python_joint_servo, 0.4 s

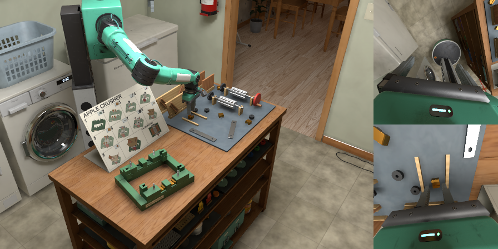R joints 71 73 -102 112 -107 64 88, 456 -407 64, 1 1 -100, -70 -71 -2, 32. L joints 109 68 -79 137 -63 104 -107, 352 279 429, -1 0 -100, 0 -100 0, 110. Torso joints 793. Base. Camera 69 -2018 1138, 18 80 -58, 98 -22 0
right.servo_j([1.243, 1.273, -1.778, 1.958, -1.875, 1.116, 1.537])
right.gripper.move(0.032)
left.servo_j([1.899, 1.193, -1.372, 2.391, -1.106, 1.816, -1.874])
left.gripper.move(0.110)
torso.move(0.793)
base.move(0.000, 0.000, 0.000)

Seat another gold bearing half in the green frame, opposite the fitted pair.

right.servo_j([1.196, 1.236, -1.791, 1.914, -1.912, 1.074, 1.553])
